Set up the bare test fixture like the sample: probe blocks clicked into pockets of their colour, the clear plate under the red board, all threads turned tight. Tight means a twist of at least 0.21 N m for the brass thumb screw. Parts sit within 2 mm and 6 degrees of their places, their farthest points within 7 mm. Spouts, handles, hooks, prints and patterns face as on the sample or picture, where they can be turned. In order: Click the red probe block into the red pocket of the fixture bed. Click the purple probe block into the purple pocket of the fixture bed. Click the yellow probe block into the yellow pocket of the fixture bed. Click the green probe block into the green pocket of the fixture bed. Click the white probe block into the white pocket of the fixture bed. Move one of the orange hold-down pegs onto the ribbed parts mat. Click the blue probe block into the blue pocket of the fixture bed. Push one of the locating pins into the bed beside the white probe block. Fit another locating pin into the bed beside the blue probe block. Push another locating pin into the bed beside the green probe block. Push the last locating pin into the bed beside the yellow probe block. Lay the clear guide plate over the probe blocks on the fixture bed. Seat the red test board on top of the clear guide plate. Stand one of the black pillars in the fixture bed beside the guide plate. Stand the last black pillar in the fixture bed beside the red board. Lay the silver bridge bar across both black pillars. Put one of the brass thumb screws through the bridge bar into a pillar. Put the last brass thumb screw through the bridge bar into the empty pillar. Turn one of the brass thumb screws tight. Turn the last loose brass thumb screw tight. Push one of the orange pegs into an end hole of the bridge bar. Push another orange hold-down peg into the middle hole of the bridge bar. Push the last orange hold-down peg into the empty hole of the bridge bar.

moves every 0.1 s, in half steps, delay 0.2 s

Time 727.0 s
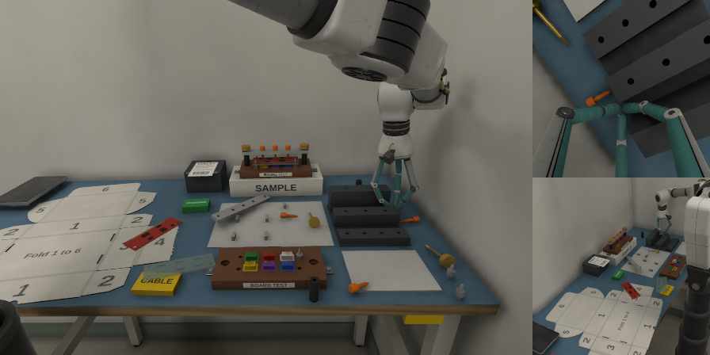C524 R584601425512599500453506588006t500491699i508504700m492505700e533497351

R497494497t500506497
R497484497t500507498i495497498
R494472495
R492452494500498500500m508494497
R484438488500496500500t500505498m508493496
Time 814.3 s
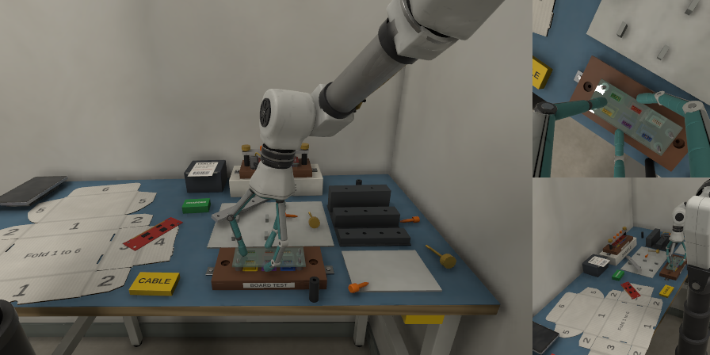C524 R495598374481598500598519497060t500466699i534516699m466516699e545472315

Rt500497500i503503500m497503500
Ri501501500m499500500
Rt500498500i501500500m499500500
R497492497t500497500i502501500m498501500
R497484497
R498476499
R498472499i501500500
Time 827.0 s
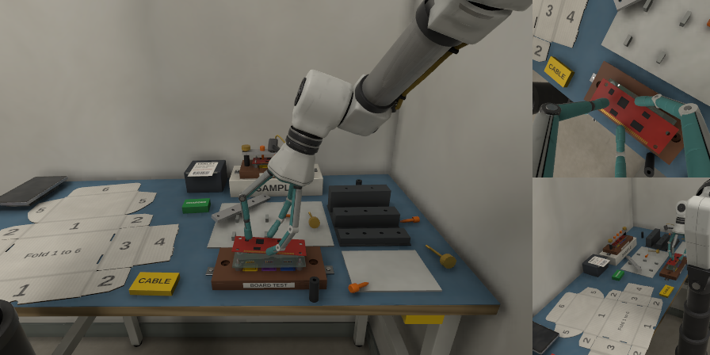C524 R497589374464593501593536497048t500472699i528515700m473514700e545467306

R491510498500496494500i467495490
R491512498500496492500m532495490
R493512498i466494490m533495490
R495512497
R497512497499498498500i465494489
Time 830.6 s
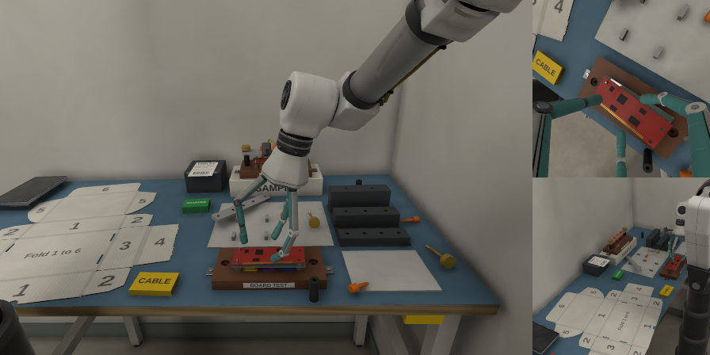C524 R498591373474597502596526496067t500460699i535520699m465520699e545468306

R499516498
R498512499
hold
hold
hold
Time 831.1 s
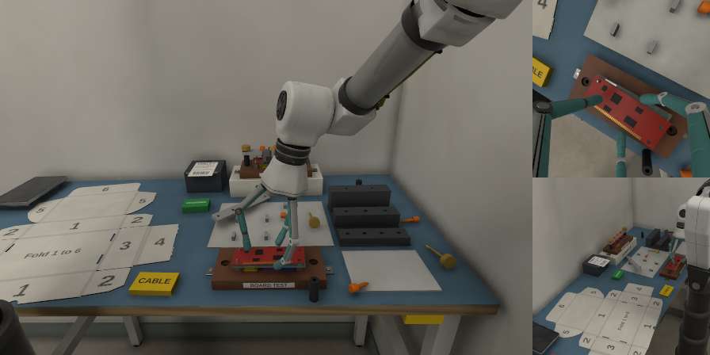C524 R499595373478597504597522493067t500460699i535520699m465520699e545468307

hold
Rt500505500i495497500m505497500
Rt500511500i491494500m509494500
Rt500503500i496498500m504498500
Rt500506498i492496498m508495498
Ri492496498m508496498
Rt500507499i490495498m510495498
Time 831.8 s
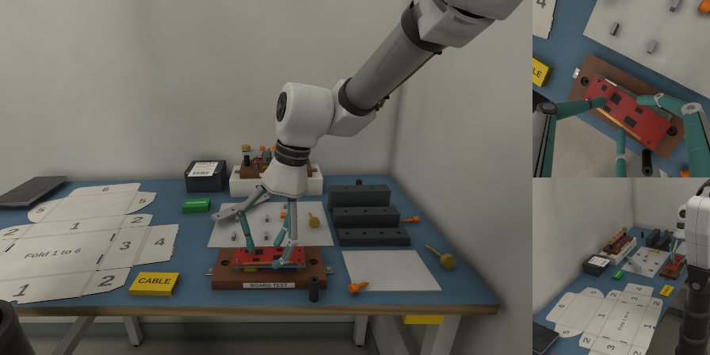C524 R499595373478597504597522493055t500468700i530517700m470517700e545468307

Rt500505500i492496499m509497499
Rt500504500i491496499m509497499
R496500499
hold
Ri490497498
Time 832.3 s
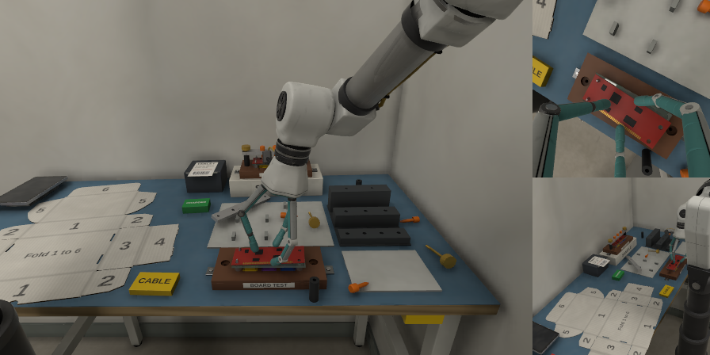C524 R499595373478597504597522493044t500475698i528514699m474513698e545468307

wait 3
R496500499500498500500
R496500501500496500500
R497500503500494500500
R497500505501494502500
R497500505502494501500i491497498
R497500505502494499500
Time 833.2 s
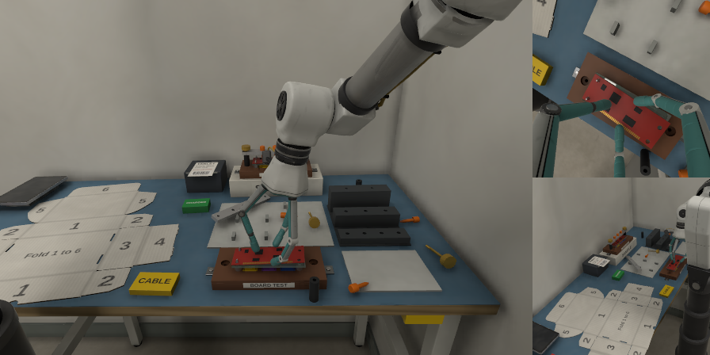C524 R499595373478598503597522495043t500475698i527513699m473512698e545469308

hold
hold
R496500501500498500500
hold
hold
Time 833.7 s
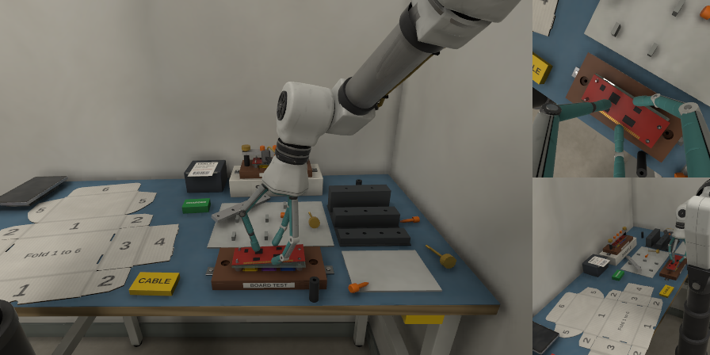C524 R499595374478598503598522498043t500475698i527512699m473512699e545469309

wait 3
R498500499
R498502499
hold
R498502501
hold
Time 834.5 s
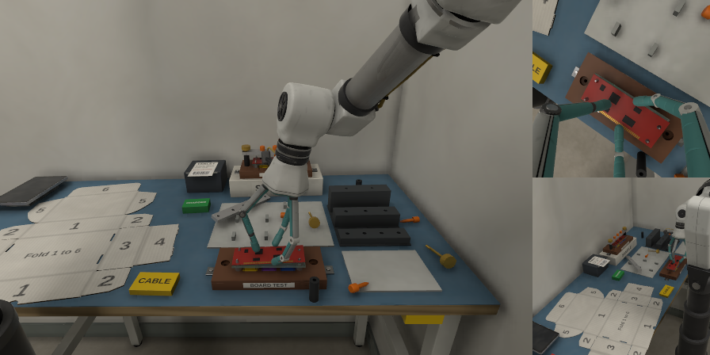C524 R499595374478598503598522498043t500475698i526513699m473512699e545469309

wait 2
Rm509499498
Rt500496500i496500499m506501499
Rt500490501i503504500m499505500
Rt500486502i507507501m494508501
R498498499i508507501m493508500
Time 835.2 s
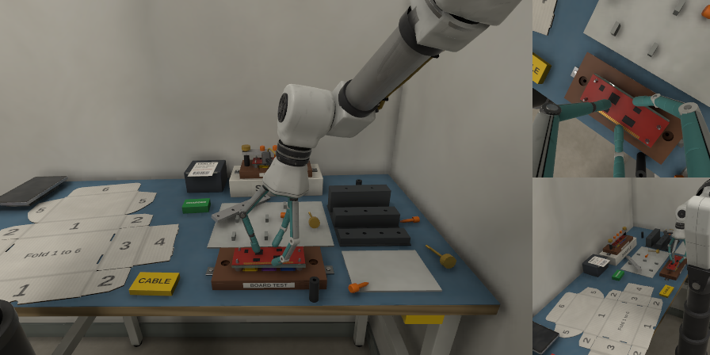C524 R499596374478597503598522498043t500475698i526512698m472511699e545470309

Rm493507501
hold
Rm496504501
Rt500498500i502501500m499500500
R497488497
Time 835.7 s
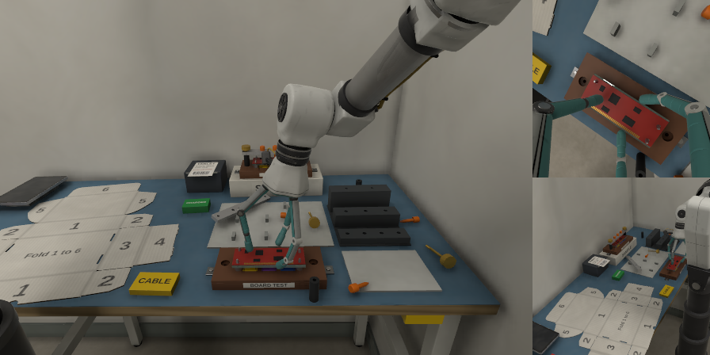C524 R499596374478598503598522498067t500461700i534520699m465521700e545470309

R497480497
R498470499
R496468499
R496476499
hold
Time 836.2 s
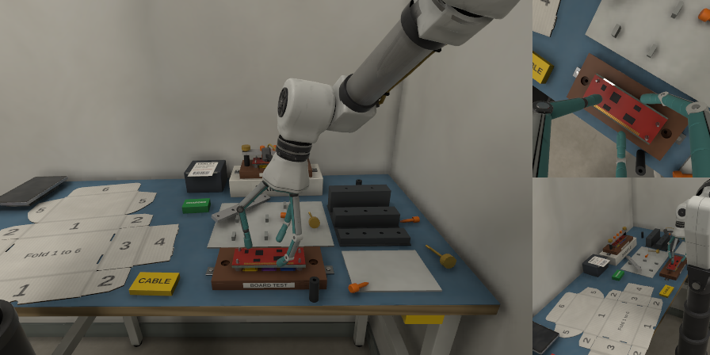C524 R500593374478598503598522498070t500459700i536521699m464521700e545469308

hold
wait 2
R502496493t500506500i495497500m505497500
R507494488499500496500t500511500i490495500m510494500
R515490479500500494500t500512500i490494500m511494500
R523488472499500490500t500513500i490494500m511494500
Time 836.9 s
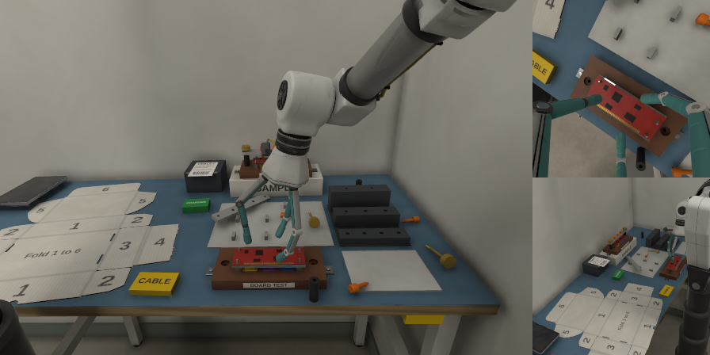C524 R500591374478598503598522498068t500460700i535520699m465521700e545468307

R531486464498500488500t500502500i499499500m502499500
R537484457498500486500t500506498i493496498m507495498
R540484452498502486500t500503500i498499500m502498500
R544486451498502486500i497498500m504497500
R544490451498500486500t500501501i498499501m502499501
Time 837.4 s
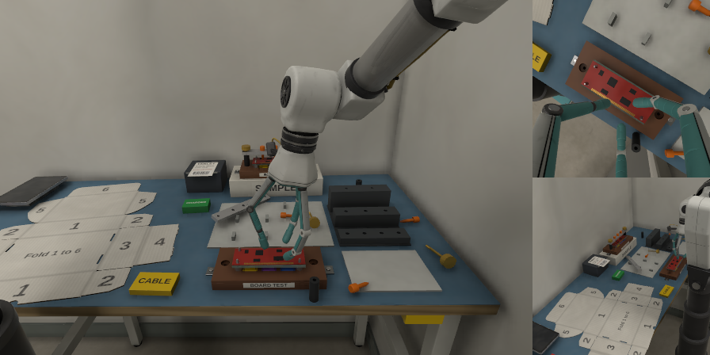C524 R505589369484599502599516498040t500474699i524514699m477514699e544464301

R542494454498500486500t500504499i495497499m506497499
R539498457498500486500t500501500i499500501m501500500
R534502461498500486500i500500501
R524504470498500488500
R516504478t500499500
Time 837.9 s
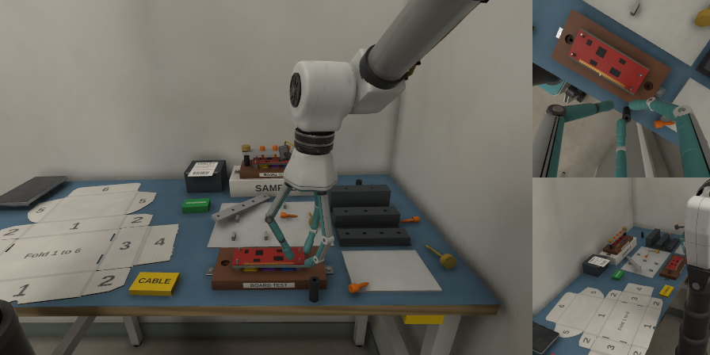C524 R515588359494600501600506497027t500480699i518510699m483510699e543459293

R509502487498500494500
hold
hold
hold
hold
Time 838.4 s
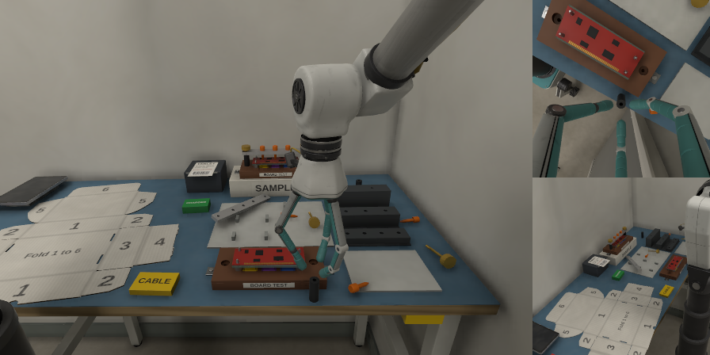C524 R520589355500600500600500497030t500479700i519511700m482511699e542457291

R496508499
R496520499
R496534499
R498542501
R498544499
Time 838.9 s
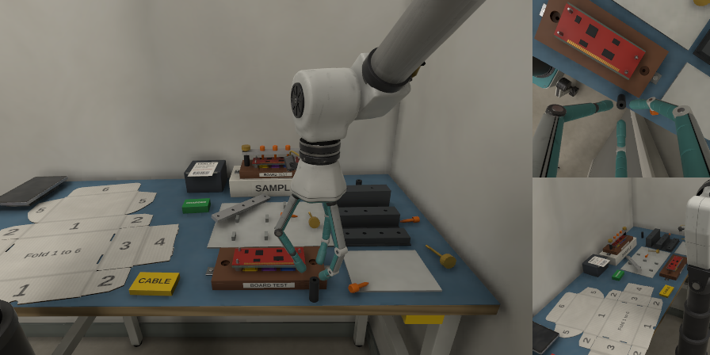C524 R520591355500600500600500497030t500479700i519511700m482511699e543458292

R498538499
R498528499
R496518499
R498510499
hold
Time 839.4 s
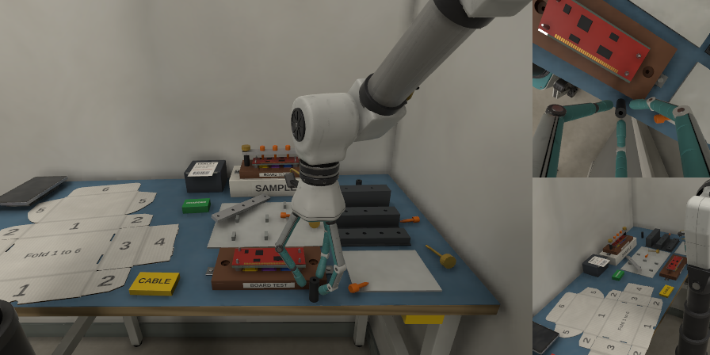C524 R520599355500600500600500497030t500479700i519511700m482511699e544462298

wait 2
R496498499
hold
Rt500506500i494497500m505497500
Rt500511500i490494500m509495500
Rt500504499i494497498m505497499
Rt500501500i498499499m501499500
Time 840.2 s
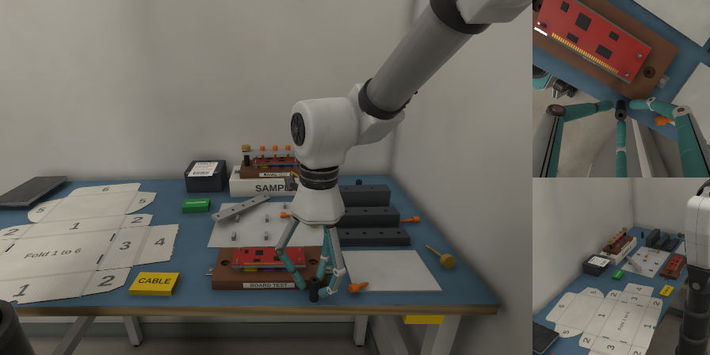C524 R520600355500600500600500497028t500480700i518510700m483510699e544462299

Rt500503499i496498499m503498499
Rt500509498i490494497m509495497
Rt500511496i486492495m513493495
Rt500510497m513493495
R498492499
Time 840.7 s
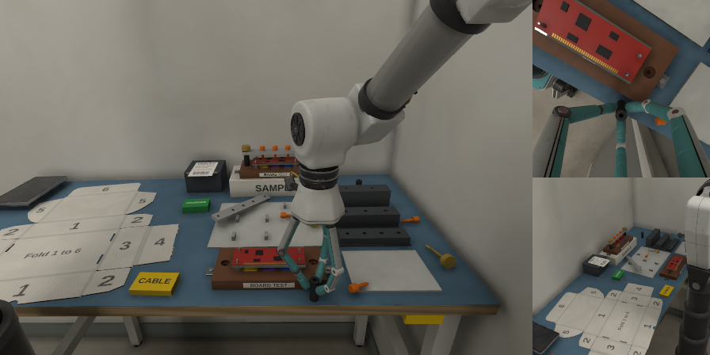C524 R520600355500600500600500497014t500487699i511507699m488507699e544462299

R498482499
R498466507502500501500
R501450518507500504500e492482461
R505444538515500508500
R510448560522500512500
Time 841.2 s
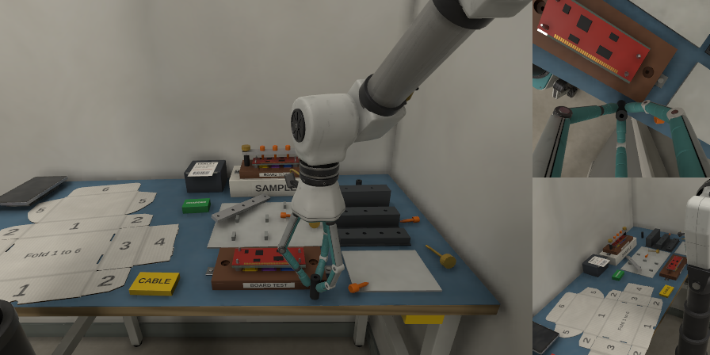C524 R520598355500600500600500497013t500488699i511507699m488507699e544461298

R511464572525500515500
R512486576525500515500
R510504562522500512500
R506516540
R502516520509500503500
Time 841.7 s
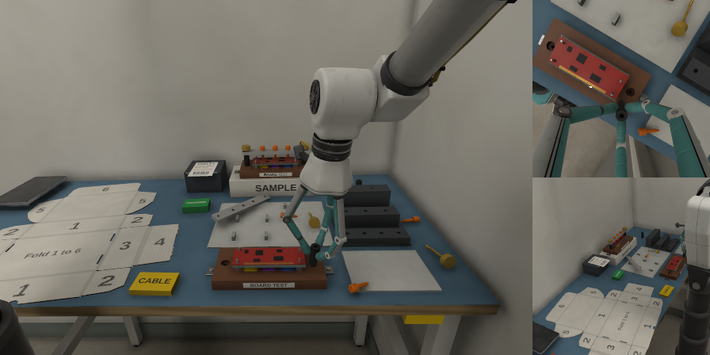C524 R521590367492599513600509498013t500488699i511507699m488507699e543459292

hold
hold
hold
hold
R497500497
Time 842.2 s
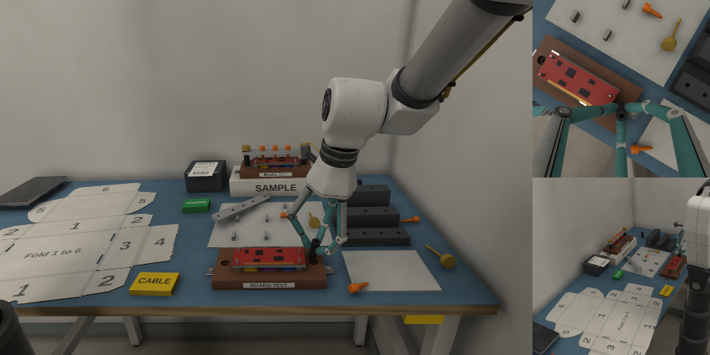C524 R522592373488597520599512499013t500488699i511507699m488507699e543461294

R497504497
R498506494
R498508494499500498500
R498508494
hold
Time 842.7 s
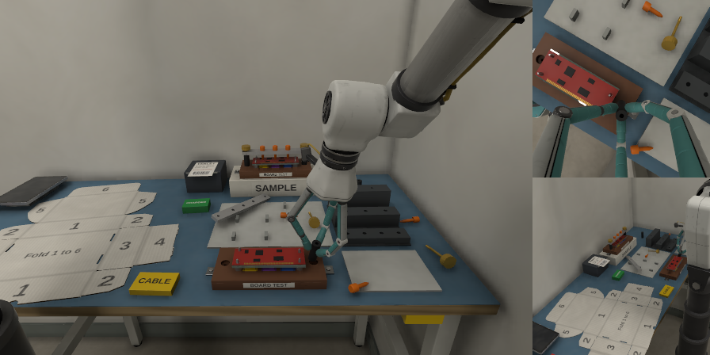C524 R523593373488597520599512499013t500488699i511507699m488507699e543461294

R497502497
R497500497
R497500497498500499500
R496500499495500497500
R492498502490500495500
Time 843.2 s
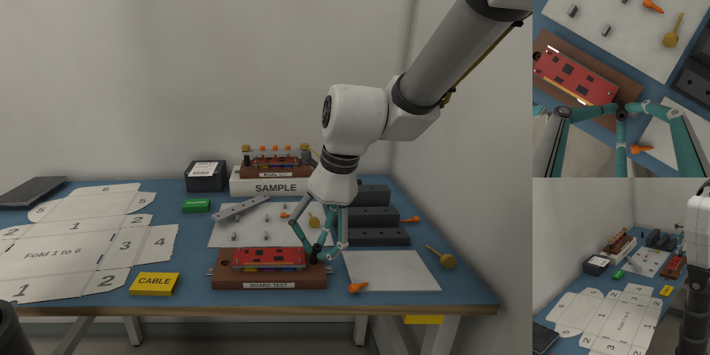C524 R523594372489597520599511499013t500488699i511507699m488507699e543461295

R490498507484500490500
R489498512479500487500t500508498i486492495
R489498514477500486500
R489498514477500486500
R491498511479500487500
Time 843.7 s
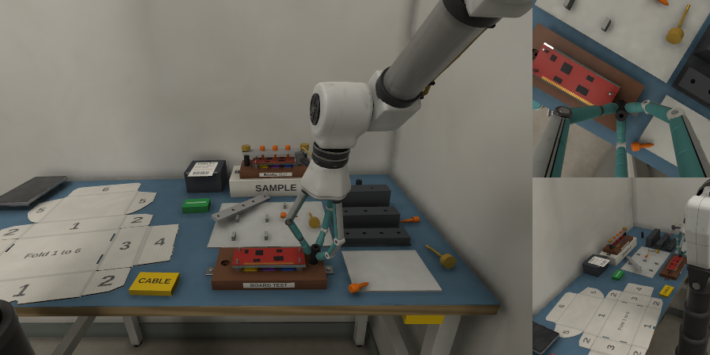C524 R522595372494599511600506498013t500488699i510507699m488507699e544463299

R492498509484500490500
R495500504
hold
hold
hold
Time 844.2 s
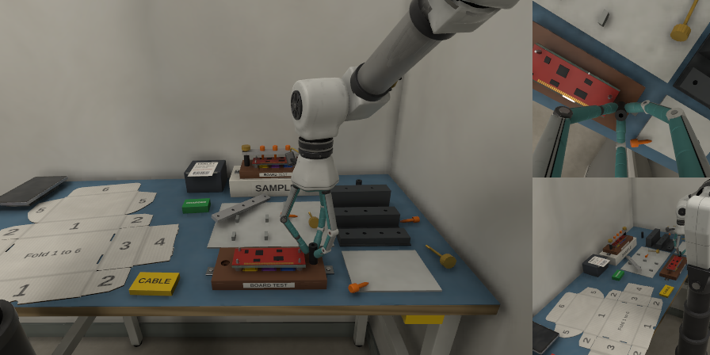C524 R522595374501600499600499498013t500488699i510507699m488507699e545468308

Rt500507498i490494496m510496497
Rt500502499i497498499m503499499
Rt500499500i501500500m499500500
Ri501501500m499500500
Rt500498500i501501500m498501500
Rt500497500i502501500m498501500
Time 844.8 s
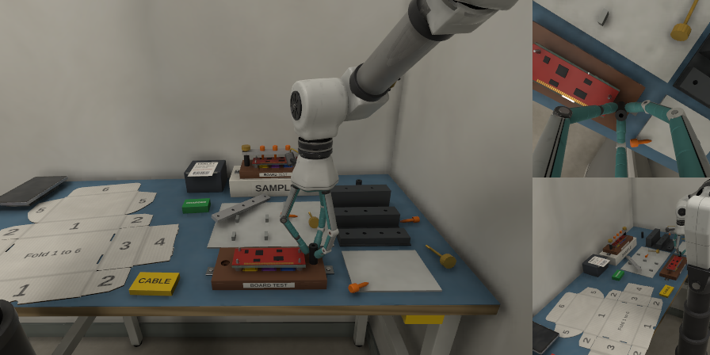C524 R522595374501600499600499498015t500487699i511507700m487507699e545468308

Rt500497500i503501500m497502500
Rt500497500i503501500m499501500
hold
hold
R498496499t500497500i503501500m498501500
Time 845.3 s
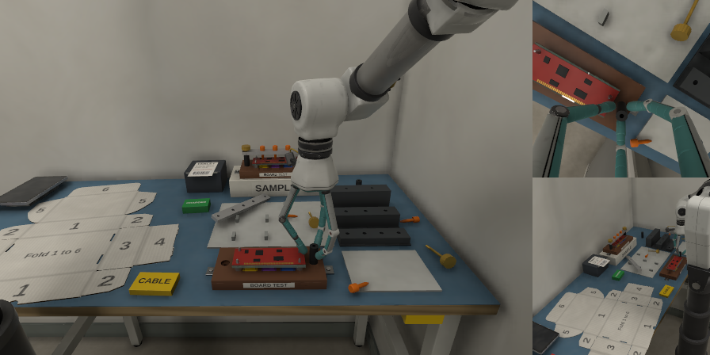C524 R522595374501600499600499498023t500482699i515509700m484509699e545468308

R498488499t500497500i503502500m497502500
R498480499
R498474499m499501500
R498472499i501500500
R498478499
hold
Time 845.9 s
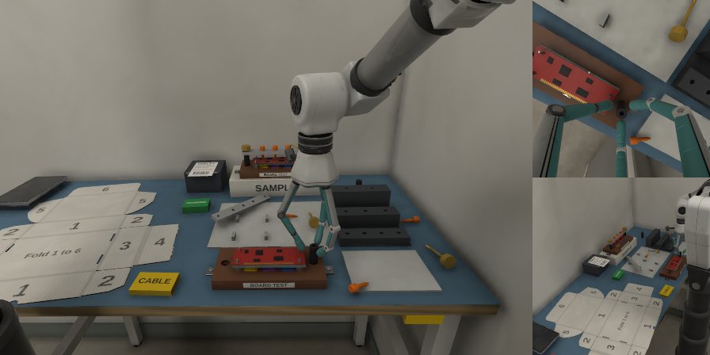C524 R522593374501600499600499498030t500479699i518511700m481511699e545467307

hold
hold
hold
R501490504
R506482513502500499500i499499500
R519472536503500497500t500505499i493496498m506497498
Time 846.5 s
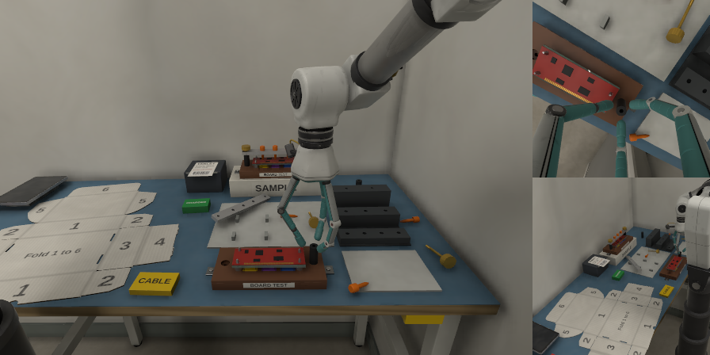C524 R522591374501600499600499498030t500479700i519511700m481511699e545466306

R530468558505500496500t500501500i499499500m501499500
R544472585507500496500
R557476606509500495500m498501501
R564482616509500495500i501501500
R566486622511500495500
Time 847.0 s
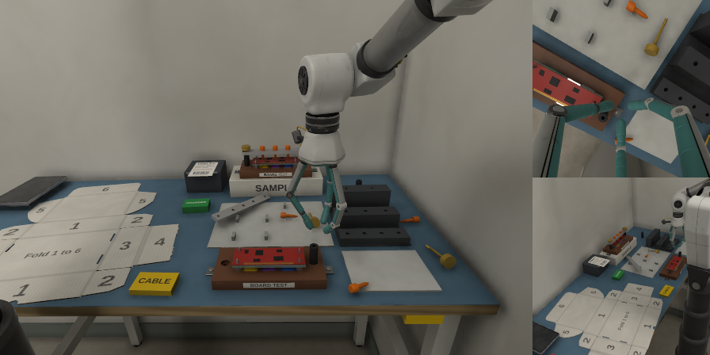C524 R528586385503600502600497498026t500480699i517509700m483510699e545467308

R566490622511502495500
R568494622510502493500
R568498622508500493500
R566500622508500493500e485532588
R566502622509500495500e480528594
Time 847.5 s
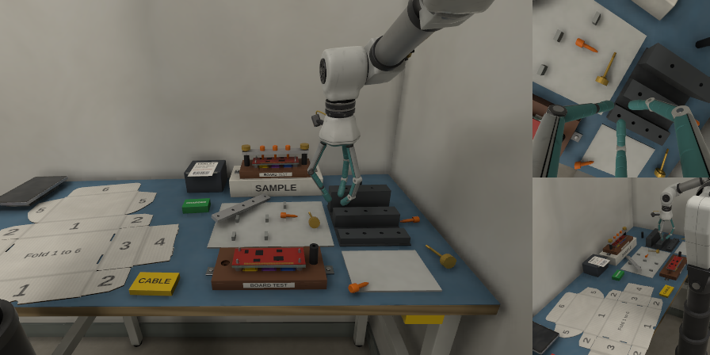C524 R542584410506599509600494497027t500480699i517510699m483510699e545473322

R566504622511500495500
R568506622510500493500
R565510620510500493500
R564514616510500493500
R557516606510500493500
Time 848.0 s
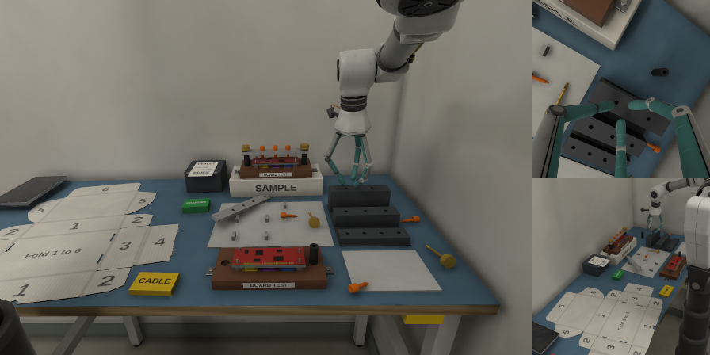C524 R557586436509599514600492497027t500480699i517510699m483510699e541479341

R546514584510500493500
R533510561
R519504534
hold
hold
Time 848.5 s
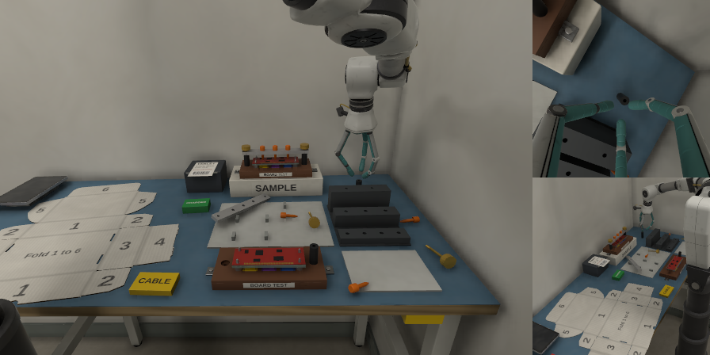C524 R568589456512597519599489496027t500480699i517510699m483510699e531487360

hold
R497496497502500499500
hold
hold
R498506499
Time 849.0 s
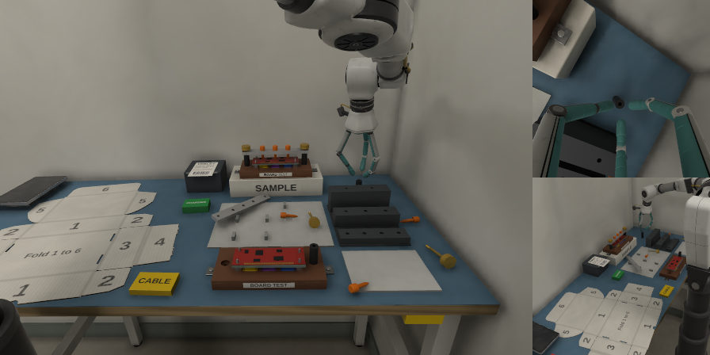C524 R569589457513597520599488496027t500480699i517510699m483510699e530488362

R498518501
R497532503
R497540505
R497540505
R499536502
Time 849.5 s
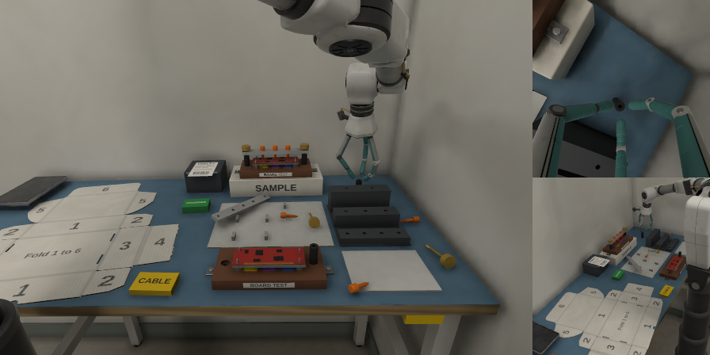C524 R569593458512597520599488496027t500480699i517510699m483510699e528490364

R498526501
R498516499
hold
R494500495
hold
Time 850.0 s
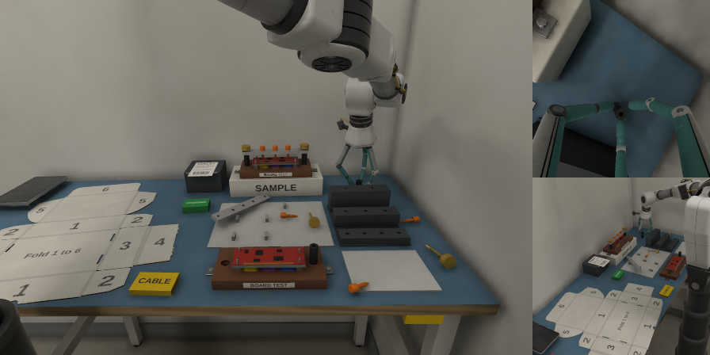C524 R570600459512597521599488496027t500480699i517510699m483510699e524495368

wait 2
Rt500505500i496498500m504498500
hold
Rt500505500i496498500m504498500
Rt500505500i496497500m504498500
Rt500505500i496497500m504498500
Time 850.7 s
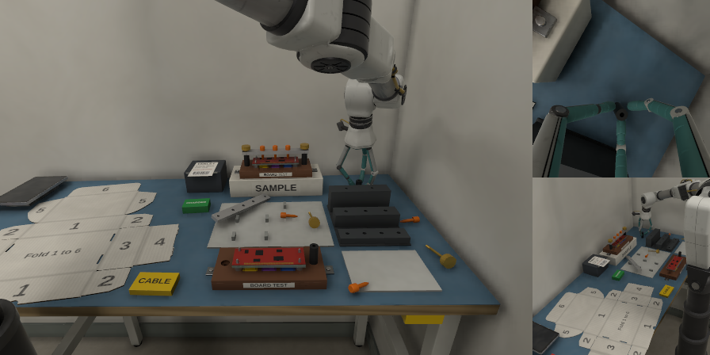C524 R570600459512597521599488496020t500484699i514508699m486508699e523496368

Rt500501499i499499499m501499499
Rt500504498i493496497m507495497
Rt500509496i488494495m512492495
R494488493
R491478490500502500500
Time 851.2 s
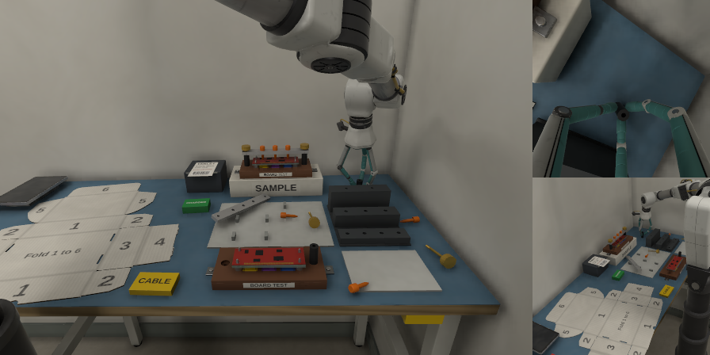C524 R570600459512597521599488496015t500486699i512507699m488507699e523496368

R480458483501506502500i490494496
R469438472499510502500
R451420456497514505500
R435410442496518507500
R422410429497520509500
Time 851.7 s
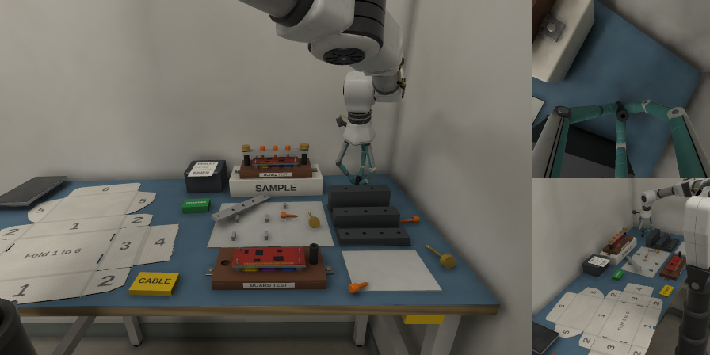C524 R568596457513597520599489493013t500488699i511507699m488507699e528491364

R414416422497522509500
R408426415495522510500
R403434412495524510500
R398444412494524508500
R396452410494524508500
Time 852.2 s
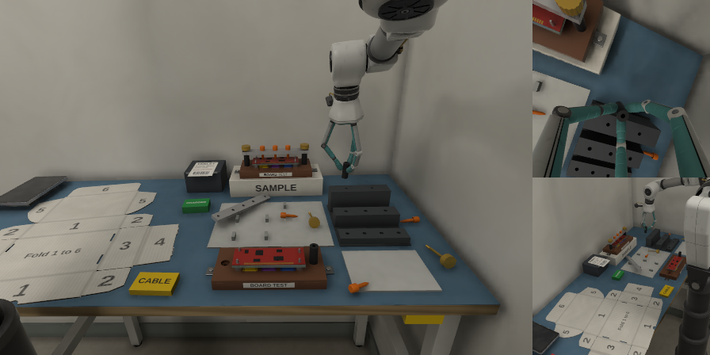C524 R553579444510598517598493480013t500488699i511507699m488507699e539479346

R395462406494522508500
R394470405494522508500
R394480405494522508500
R392488405492522509500
R392496405492522509500
